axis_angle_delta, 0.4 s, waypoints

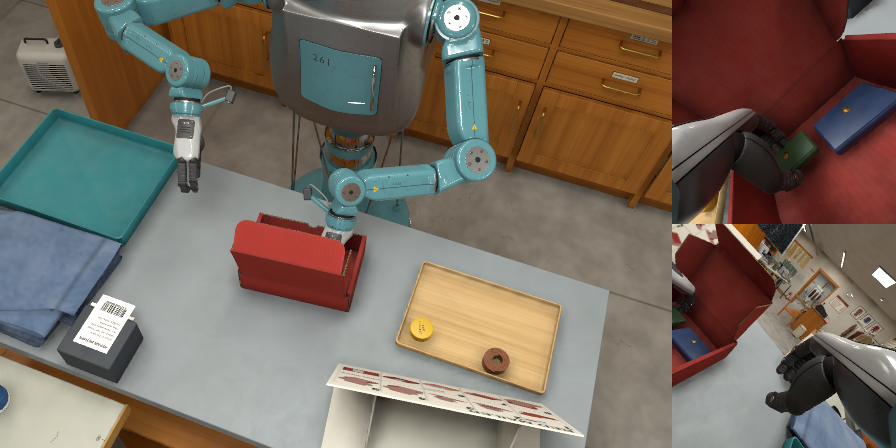R 533 -196 201, 20 5 -98, 95 24 21, 30, tips 15 24 125, 21 70 125, 4 70 126. L 570 113 32, 0 0 -100, -100 -8 0, 37, tips 15 -22 124, 21 -74 125, 4 -73 125. Base. Camera 1305 332 1337, -55 -15 -82, -31 95 3

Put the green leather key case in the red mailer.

right position: 0.1 0.0 0.0; gripper: 3.1; thumb: 0.0 0.0 0.0; index: 0.0 0.0 0.0; middle: 0.0 0.0 0.0
left position: 0.0 0.0 -1.6; rotation: -0.46 -0.85 0.25 0.3; gripper: 2.2; thumb: 0.1 -1.7 -0.4; index: 0.0 1.2 -0.2; middle: 0.0 0.6 -0.1
base: 0.0 0.0 0.0
